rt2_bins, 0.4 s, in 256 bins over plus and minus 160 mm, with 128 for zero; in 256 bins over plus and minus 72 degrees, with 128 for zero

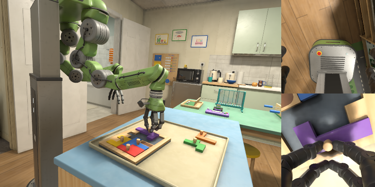R 226 -532 51, 0 0 -100, 17 99 0, 9, tips 18 -13 146, 18 13 146, -18 6 146, -18 -5 147. L 385 51 47, 0 0 -100, 0 -100 0, 126, tips 18 74 147, 18 -74 147, -18 -74 147, -18 74 147. Base. Camera -288 -1004 331, 65 74 -17, 75 -65 7

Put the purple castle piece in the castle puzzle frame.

0 128 128 126 128 128 128 255 128 128 128 128 128 128 128 128 128 128 128 128 128 128 128 128 128 128 0 128 128 128 128 128 128 128 128 128 128 128 128 128 128 128
